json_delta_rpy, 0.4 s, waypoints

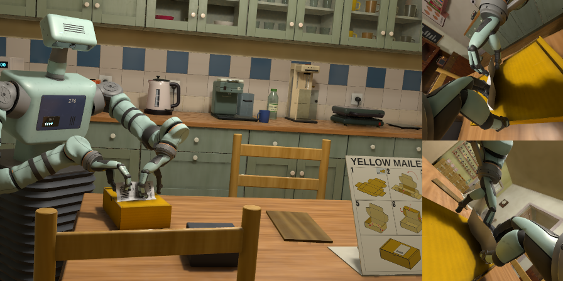R 583 -103 92, 56 8 -83, 82 14 56, 22, tips 14 21 104, 18 55 105, 3 55 105. L 622 -26 80, 9 3 -100, -3 100 2, 52, tips 13 -8 105, 18 -75 105, 3 -71 105. Base. Camera 1655 -1095 460, -60 78 -14, 78 62 8

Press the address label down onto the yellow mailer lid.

{"right": {"position": {"x": -2.7, "y": -7.1, "z": -3.7}, "rotation": {"roll": -1.1, "pitch": 8.9, "yaw": 13.6}, "thumb": {"thumb_x": -0.9, "thumb_y": 1.2, "thumb_z": 0.3}, "index": {"index_x": 0.0, "index_y": 0.7, "index_z": 0.2}, "middle": {"middle_x": -0.2, "middle_y": 1.6, "middle_z": 0.1}}, "left": {"position": {"x": 0.2, "y": -1.0, "z": -4.2}, "rotation": {"roll": 0.6, "pitch": 0.1, "yaw": 0.1}, "grip": 0.68, "thumb": {"thumb_x": -0.4, "thumb_y": 0.6, "thumb_z": 0.0}, "index": {"index_x": 0.1, "index_y": -2.3, "index_z": -0.3}, "middle": {"middle_x": 0.0, "middle_y": -0.2, "middle_z": 0.0}}, "base": {"forward": 0.0, "left": 0.4, "turn_left": 0.0}}
